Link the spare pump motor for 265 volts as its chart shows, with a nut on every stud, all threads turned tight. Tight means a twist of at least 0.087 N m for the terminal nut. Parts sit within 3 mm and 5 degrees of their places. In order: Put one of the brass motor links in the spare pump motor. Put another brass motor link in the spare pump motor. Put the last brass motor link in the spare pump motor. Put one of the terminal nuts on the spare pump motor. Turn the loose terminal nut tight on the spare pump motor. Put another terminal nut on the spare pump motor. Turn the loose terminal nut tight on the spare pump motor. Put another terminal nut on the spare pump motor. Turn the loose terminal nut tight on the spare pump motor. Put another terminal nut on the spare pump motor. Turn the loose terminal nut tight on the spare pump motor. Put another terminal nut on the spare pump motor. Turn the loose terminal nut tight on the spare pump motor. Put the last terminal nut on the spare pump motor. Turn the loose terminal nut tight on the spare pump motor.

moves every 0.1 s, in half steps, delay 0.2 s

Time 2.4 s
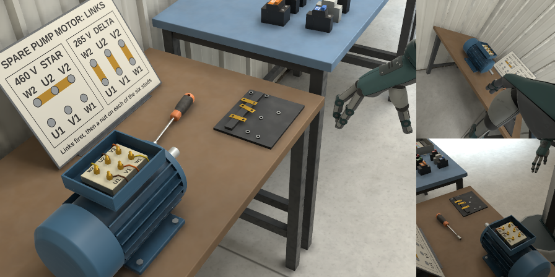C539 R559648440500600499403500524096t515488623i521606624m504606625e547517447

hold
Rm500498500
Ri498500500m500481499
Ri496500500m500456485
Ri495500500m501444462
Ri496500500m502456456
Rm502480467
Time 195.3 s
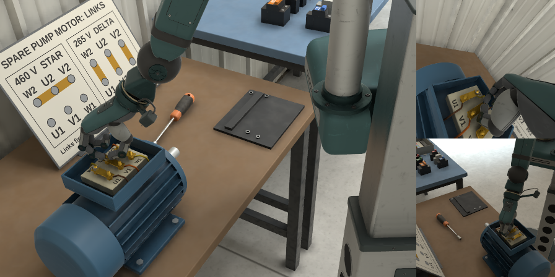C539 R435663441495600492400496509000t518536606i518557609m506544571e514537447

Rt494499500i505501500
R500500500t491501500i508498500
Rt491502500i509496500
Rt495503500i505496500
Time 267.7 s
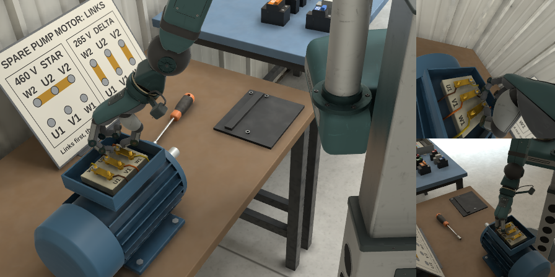C539 R439663448496600496400496509001t510535606i528557609m507544570e515536450

hold
Rt507507497
Rt506507496
Rt506507495i497494495
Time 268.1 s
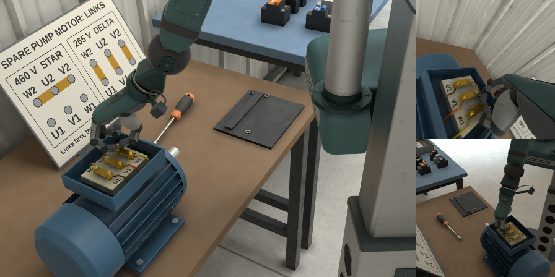C539 R439662448496600496401496509000t512537607i525554609m507544570e515535450

hold
Rt506508495i497493495
Ri498493496
Rt505508496
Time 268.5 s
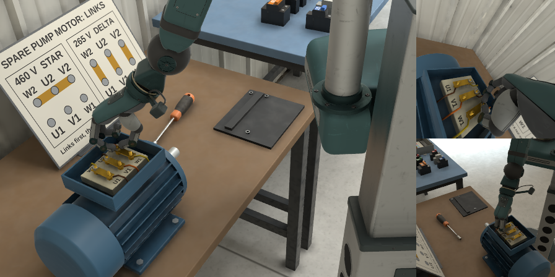C539 R439662448496600496401496509000t516536606i522555609m507544570e515535450

Rt503500500i498500500
Rt503499500i498503500
Rt503497499i498505500
Rt500497499i499504500
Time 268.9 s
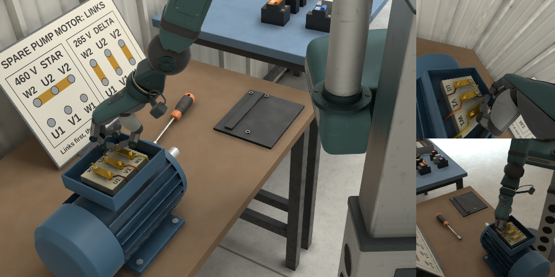C539 R439662448496600496401496509000t518536606i520556609m507544570e515535450

Rt496498500i504502500
R500500500t491500500i508499499
Rt489502500i509497499
Rt492503500i506496500
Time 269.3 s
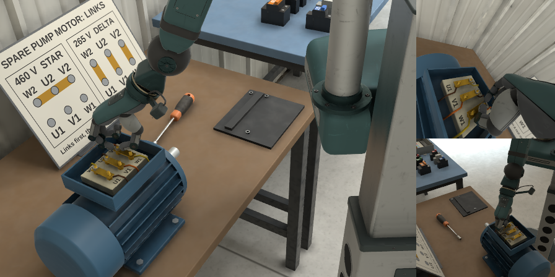C539 R439663448496600496400496509004t520533605i519560609m507544570e515536450

Rt499505499i501494499
Rt504508498i496491497
Rt506509497i494491496
Rt506507498
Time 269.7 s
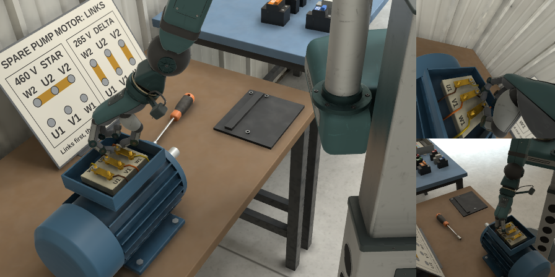C539 R439663448496600496400496509000t510536606i527556608m507544570e515536450

hold
Rt506507496i497493496
Rt506507496
hold
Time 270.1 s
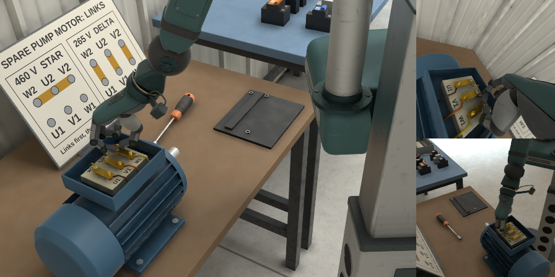C539 R439663448496600496400496509000t513536607i524555609m507544570e515535450

Rt505508495i498493495
Rt505508495
hold
Ri500492496
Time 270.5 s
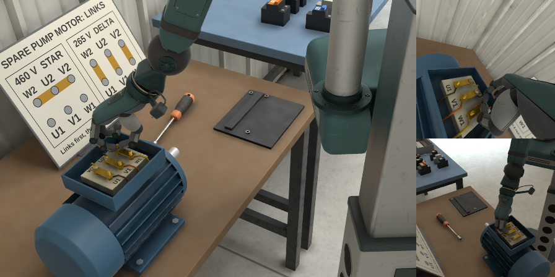C539 R439663448496600496401496509000t517536607i522555609m507544570e515535450

Rt503499500i499502500
Rt503498499i499505500
hold
Rt497498500i501503500
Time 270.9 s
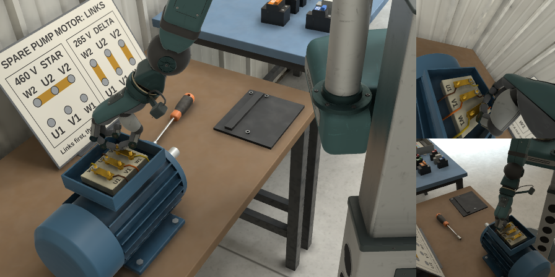C539 R439663448496600496401496509000t519535606i519556609m507544570e515535450

Rt492499500i506500500
Rt489501500i509498499
Rt491502500i508496500
Rt497504500i503495499
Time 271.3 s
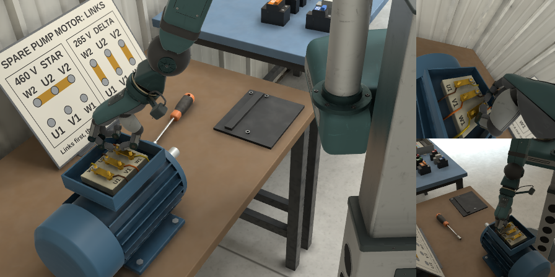C539 R439663448496600496400496509004t518534606i520560609m507544570e515536450

Rt502507499i497492498
Rt506509497i495490496
Rt506507498
Ri496494497
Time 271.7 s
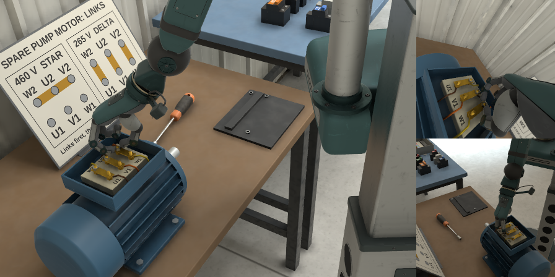C539 R439663448496600496400496509000t511537606i527555608m507544570e515536450

Rt506507497
hold
Rt505507496
hold
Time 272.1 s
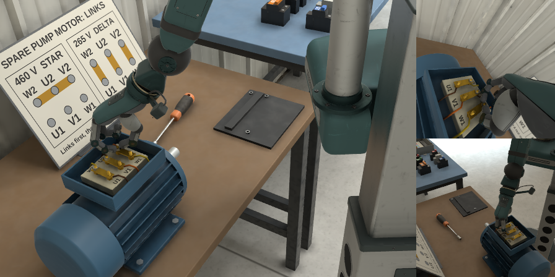C539 R439663448496600496400496509000t513537607i525554609m507544570e515535450

hold
hold
Rt504508496i497494496
Rt499500498i499501499
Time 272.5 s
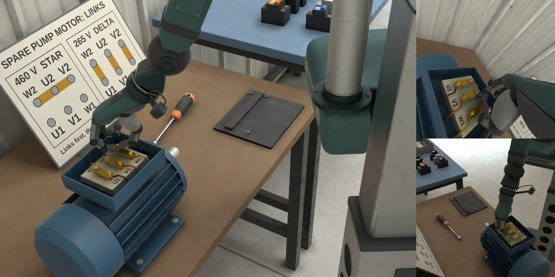C539 R439663448496600496401496509000t515536607i524554609m507544570e515535450

Rt498499498i501504499
Rt497498498i502504499
Rt497498500i502503500
Rt497499500i503501500
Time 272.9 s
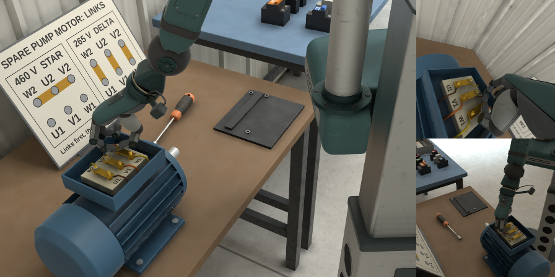C539 R439663448496600496400496509000t515536606i523556608m507544570e515536450

Rt496500500i503499500
Ri503499500
Rt499502500i501497500
Rt503505500i498494499
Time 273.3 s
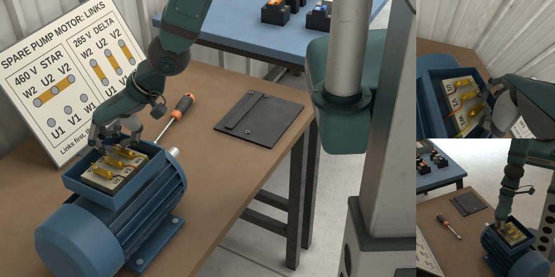C539 R439663448496600496400496509002t511534605i526558608m507544570e515536450

Rt505509498i495491497
Rt506509497i495491496
Rt506506498i496494497
hold
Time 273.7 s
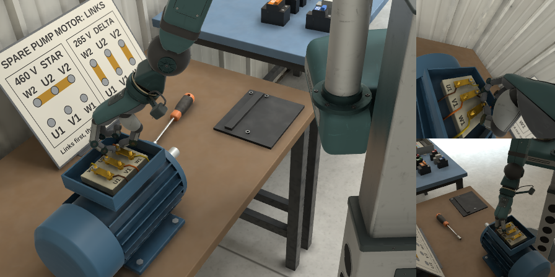C539 R439663448496600496400496509000t511537606i526554608m507544570e515536450

hold
hold
hold
hold
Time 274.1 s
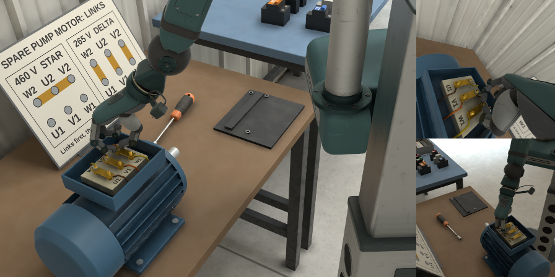C539 R439662448496600496401496509000t513537606i525554609m507544570e515535450

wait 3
Rt501505498i498495497
Rt498500499i501500499
Rt496498499i503503499
Rt497498499i502504499
Rt501497500i499505500
Rt505497500i495504500
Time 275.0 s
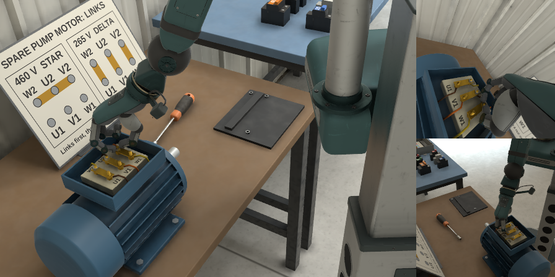C539 R439663448496600496400496509000t512537606i526554608m507544570e515536450

Rt507498500i493503500
Rt499500500i501500500
Rt500500501i500501500m500500502
Rt502498501i497502500m499500504
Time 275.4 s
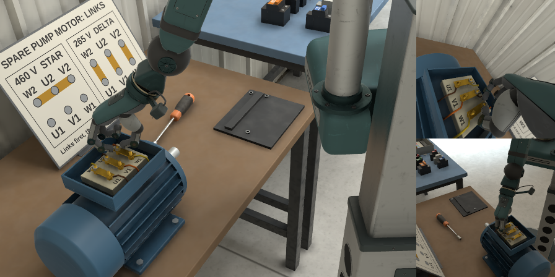C539 R439663448496600496400496509003t515534605i523560608m507544570e515536450

hold
Rt503504500i496495499
Rm500500501
hold
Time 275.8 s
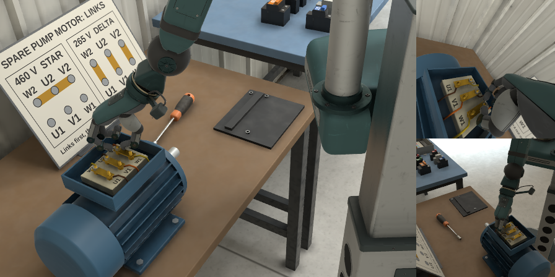C539 R439663448496600496400496509005t517532606i520562608m506544573e515536450

Rt500498500i500495500
Rt500499499i500498499
Rt500502498i500497498m500500498
Rm500500497
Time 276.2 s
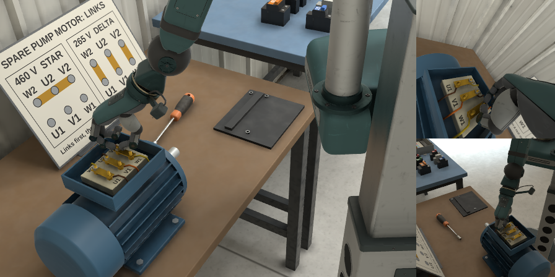C539 R439663448496600496401496509000t517535607i519557608m506544574e515536450

Rt501505498i501495498m500500497
Ri501494497m500500497
Rt501505498m500500497
Rt501506497i502493496m500500497
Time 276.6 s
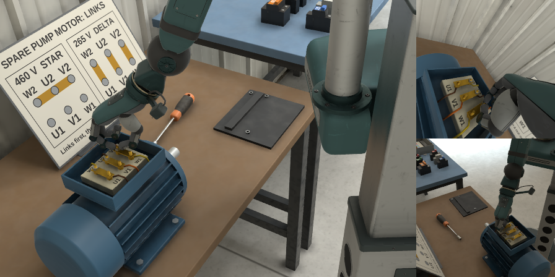C539 R439663448496600496400496509000t517535606i519556608m506544572e515536450

Rt501507497m500500497
Ri502492496m500500497
Rt501508496i501491495m500500497
hold
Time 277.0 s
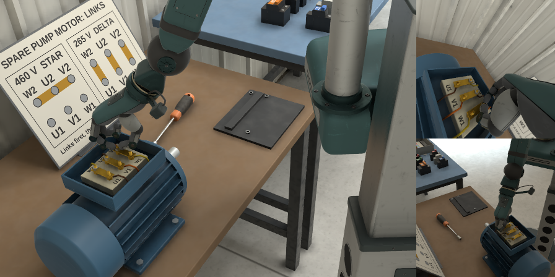C539 R439663448496600496401496509000t518535606i520556608m506544568e515536450

Rm500500497
hold
hold
Rm500501499
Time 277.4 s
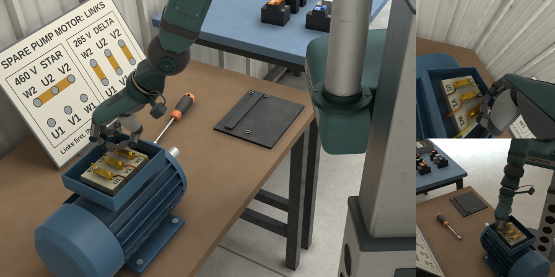C539 R439663448496600496401496509000t518536606i520556608m506544565e515536450

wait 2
Rt501505498i501496498m500499502
Rt500498500i500504500m500499503
Rt499497500i501505500m500499503
Rt496498500i503504500m500500503
Rt493499500i507500500
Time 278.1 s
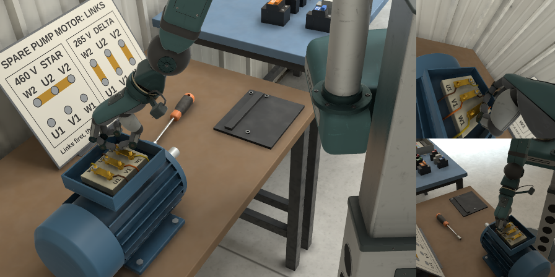C539 R439663448496600496400496509000t518535606i520557608m506544565e515536450

Rt491501500i507497500m500500502
Rt494502500i505496500
Rt499505499i500494499m500500502
Rt505509498i496491497
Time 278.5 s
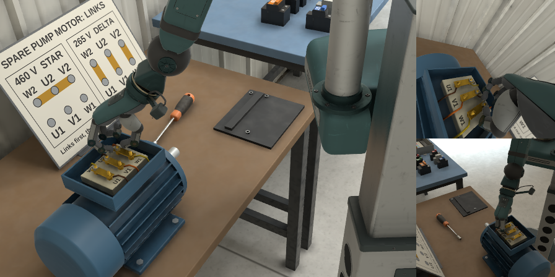C539 R439663448496600496400496509002t510534606i527558608m506544568e515536450

Rt508511496i494489495
Rt508508497i495492496
hold
Rt507508496
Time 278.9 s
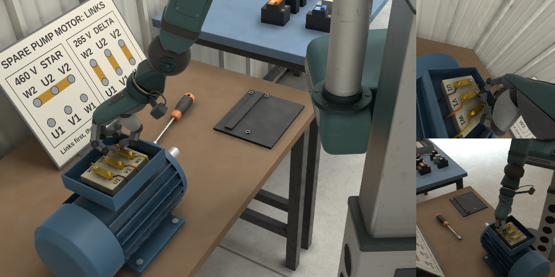C539 R439663448496600496400496509000t512538606i526553608m506544569e515536450

Rm500500501
Rt506508496i496492494
Rt506509495
Ri496492494
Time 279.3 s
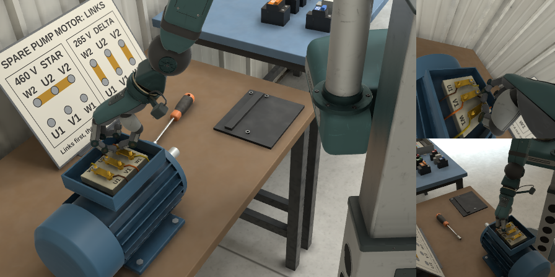C539 R439662448496600496400496509000t515537606i525554609m506544570e515535450

hold
Rt505510494
Rt501498499i496502499
Rt500497499i496505499
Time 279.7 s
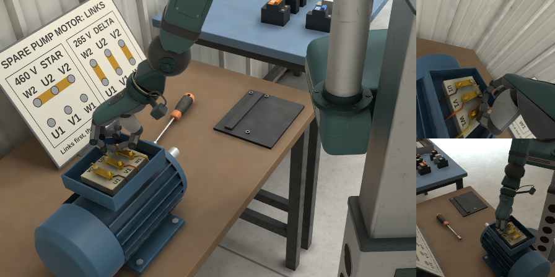C539 R439663448496600496400496509000t520536607i522555609m506544570e515535450

hold
R501500503499500502500t496498500i501504500
Rt492499500i506501500
R501500498500500500500t489501500i509498500
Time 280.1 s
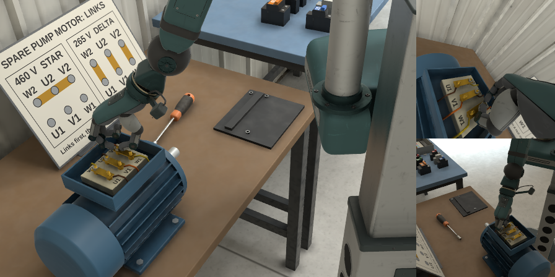C539 R439663448496600496401496509003t521534606i518559608m506544570e515536450

Rt490502500i508497500
Rt495504500i503495499
Rt503508498i498492497
Rt507511497i494489496
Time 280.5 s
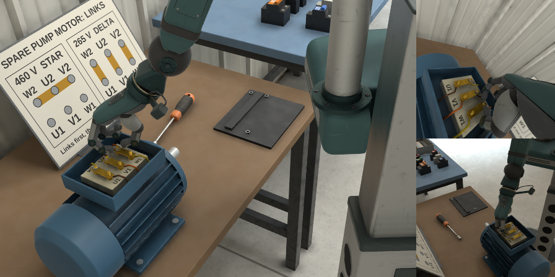C539 R439663448495600496401496509001t510535606i527558608m506544570e515536450

Rt508508497i494491496
Rt508507497i495492496
Rt508508496
Ri498492495
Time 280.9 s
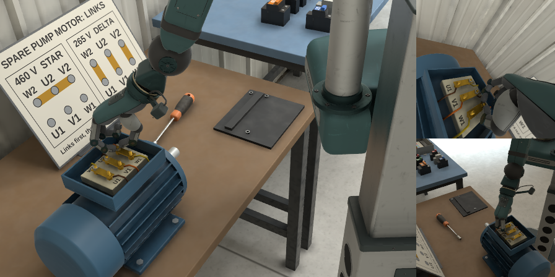C539 R439663448495600496401495509000t512537607i524555609m506544570e515535450

Rt507509495
Ri497491494
Rt506510494
Rt506510494
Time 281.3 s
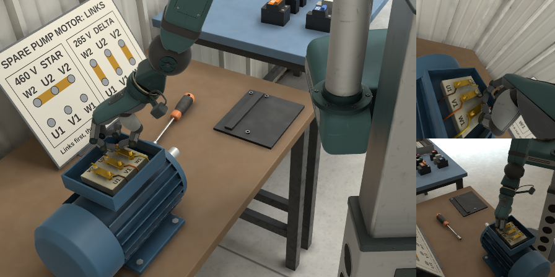C539 R439662448495600496401495509000t515537607i522555609m506544570e515535450

hold
Rt503500499i500500499
Rt503499499i500503500
Rt502498499i499505500
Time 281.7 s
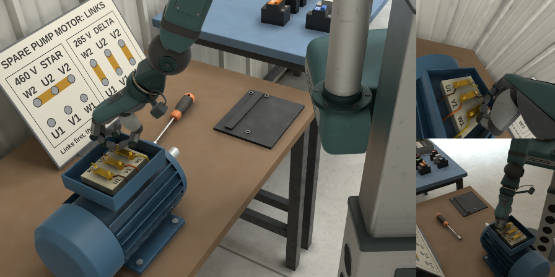C539 R439662448495600496401495509000t518535607i519555609m506544570e515535450

Rt500498499i501505500
Rt495498500i505502500
Rt491500500i509499500
Rt489502500i509497500
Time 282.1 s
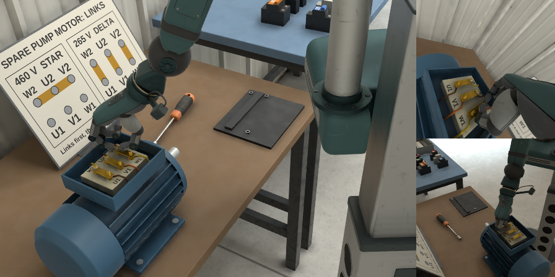C539 R439663448495600496401496509003t520534606i519560608m506544570e515536450

Rt493503500i505496500
Rt499506499i499493498
Rt505510497i494490496
Rt507511496i493489495
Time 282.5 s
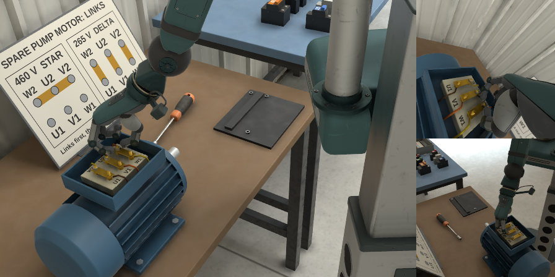C539 R439663448495600496401496509000t509535606i528557608m506544570e515536450

Rt508508497i495492496
Ri497492496
Rt508508495i500492495
Rt508509495i499492495
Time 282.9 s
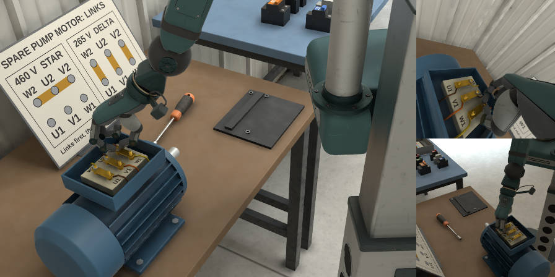C539 R439662448495600496401495509000t511537607i522555609m506544570e515535450

Ri497491494
Rt508509494
hold
Ri500491494
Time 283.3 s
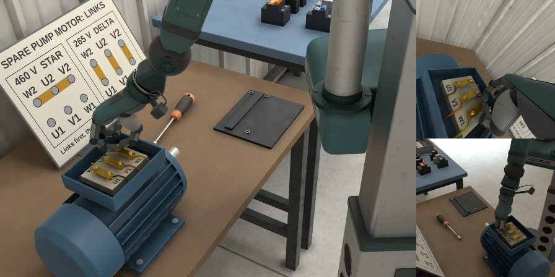C539 R439663448495600496401495509000t513536607i522555609m506544570e515535450

hold
Rt500499500i500501499
Rt500498499i500504499
Rt499497499i500505499
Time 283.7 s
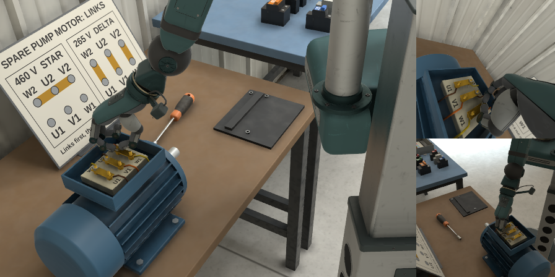C539 R439663448495600496401496509000t517536606i521556609m506544570e515535450

Rt497498500i503503500
Rt494500500i505500500
Rt493501501i507497500
Rt494502500i504497500
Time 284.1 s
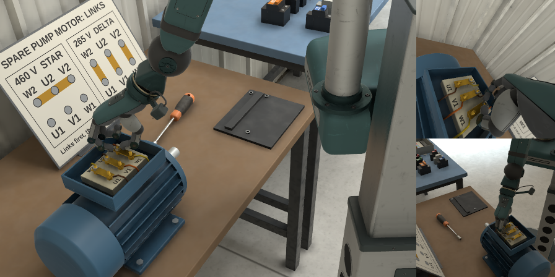C539 R439663448495600496401496509004t515533605i522560608m506544570e515536450

Rt499504500i501495499
Rt504508498i496491497
Rt507511496i494489495
Rt508508497
